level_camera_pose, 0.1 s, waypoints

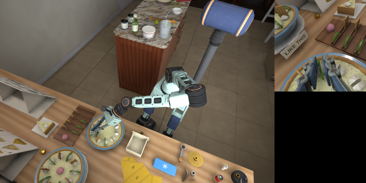R -231 893 407, -73 61 -31, -39 0 92, 14. Base. Camera 979, 2 78 62, 100 -3 0
R442723352427561469461500592014 B500500500

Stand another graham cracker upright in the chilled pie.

R436722359423561479474500597014 B501500500
